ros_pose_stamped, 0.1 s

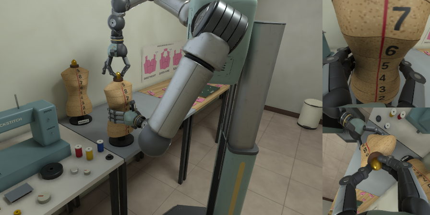R 450 -194 382, -1 0 -100, 100 7 -1, 19, tips 0 -18 144, 23 12 145, 0 19 147, -23 78 145. L 443 -180 186, 74 -68 -4, -68 -74 0, 100, tips 0 62 145, 23 -60 147, 0 -56 148, -23 -60 147. Base. Camera 183 822 674, 4 -91 -41, -100 -7 5
right_pose: {position: {x: 0.4503, y: -0.1940, z: 0.3819}, orientation: {x: -0.682, y: -0.731, z: 0.003, w: 0.001}}
right_gripper: {position: 0.0193}
right_thumb: {thumb_x: 0.0000, thumb_y: -0.0178, thumb_z: 0.1439}
right_index: {index_x: 0.0230, index_y: 0.0117, index_z: 0.1446}
right_middle: {middle_x: 0.0000, middle_y: 0.0192, middle_z: 0.1469}
right_ring: {ring_x: -0.0230, ring_y: 0.0778, ring_z: 0.1451}
left_pose: {position: {x: 0.4430, y: -0.1801, z: 0.1859}, orientation: {x: 0.671, y: -0.261, z: 0.646, w: 0.253}}
left_gripper: {position: 0.1001}
left_thumb: {thumb_x: 0.0000, thumb_y: 0.0623, thumb_z: 0.1455}
left_index: {index_x: 0.0230, index_y: -0.0600, index_z: 0.1473}
left_middle: {middle_x: 0.0000, middle_y: -0.0555, middle_z: 0.1477}
left_ring: {ring_x: -0.0230, ring_y: -0.0598, ring_z: 0.1467}
base: {forward: 0.0000, left: 0.0000, turn_left: 0.000}

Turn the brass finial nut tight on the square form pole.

right_pose: {position: {x: 0.4503, y: -0.1939, z: 0.3833}, orientation: {x: -0.684, y: -0.729, z: 0.003, w: 0.001}}
right_gripper: {position: 0.0198}
right_thumb: {thumb_x: 0.0000, thumb_y: -0.0179, thumb_z: 0.1434}
right_index: {index_x: 0.0230, index_y: 0.0121, index_z: 0.1441}
right_middle: {middle_x: 0.0000, middle_y: 0.0195, middle_z: 0.1464}
right_ring: {ring_x: -0.0230, ring_y: 0.0777, ring_z: 0.1452}
left_pose: {position: {x: 0.4425, y: -0.1804, z: 0.1861}, orientation: {x: 0.670, y: -0.261, z: 0.648, w: 0.250}}
left_gripper: {position: 0.0853}
left_thumb: {thumb_x: 0.0000, thumb_y: 0.0283, thumb_z: 0.1455}
left_index: {index_x: 0.0230, index_y: -0.0396, index_z: 0.1486}
left_middle: {middle_x: 0.0000, middle_y: -0.0411, middle_z: 0.1482}
left_ring: {ring_x: -0.0230, ring_y: -0.0407, ring_z: 0.1478}
base: {forward: 0.0000, left: 0.0001, turn_left: 0.000}
